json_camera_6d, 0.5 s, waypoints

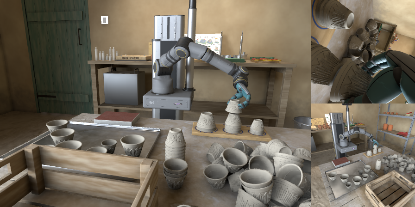R 352 5 947, -72 63 -28, 53 24 -82, 48, tips 12 7 105, 17 69 105, 3 66 105. Base. Camera 379, 0 -97 -25
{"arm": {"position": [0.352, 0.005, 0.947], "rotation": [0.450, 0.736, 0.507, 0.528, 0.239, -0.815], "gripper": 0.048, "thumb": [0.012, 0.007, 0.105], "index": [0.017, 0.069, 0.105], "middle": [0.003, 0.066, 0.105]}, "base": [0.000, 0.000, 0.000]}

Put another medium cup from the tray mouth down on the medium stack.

{"arm": {"position": [0.354, 0.026, 0.951], "rotation": [0.456, 0.733, 0.505, 0.535, 0.228, -0.814], "gripper": 0.034, "thumb": [0.013, 0.021, 0.104], "index": [0.018, 0.060, 0.104], "middle": [0.003, 0.060, 0.104]}, "base": [0.000, 0.000, 0.000]}
